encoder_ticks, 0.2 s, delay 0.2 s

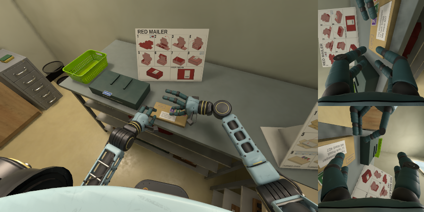R joints 18 22 -31 94 91 -54 -71, 486 25 914, 19 94 -27, -3 28 96, 112, tips 19 -66 131, 19 66 131, -19 66 131, -19 -66 131. L joints -27 6 -16 128 -1 -38 7, 449 111 863, 85 -26 -46, -48 -1 -88, 19, tips 19 18 131, 19 -17 131, -19 -17 131, -19 17 131. Torso joints 705. Base. Head 10 54. Camera 123 12 1395, 57 11 -81, 18 -98 0
2254,2297,1697,3119,3082,1438,1240,112,19,-66,131,19,66,131,-19,66,131,-19,-66,131,1738,2114,1869,3508,2041,1614,2127,19,19,18,131,19,-17,131,-19,-17,131,-19,17,131,705,0,0,2048,2166,2667

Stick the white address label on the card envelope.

2266,2231,1653,3058,3043,1478,1221,112,19,-67,131,19,66,131,-19,66,131,-19,-66,131,1717,2299,2014,3544,2243,1626,2128,22,19,20,131,19,-19,131,-19,-19,131,-19,19,131,705,0,0,2048,2166,2667
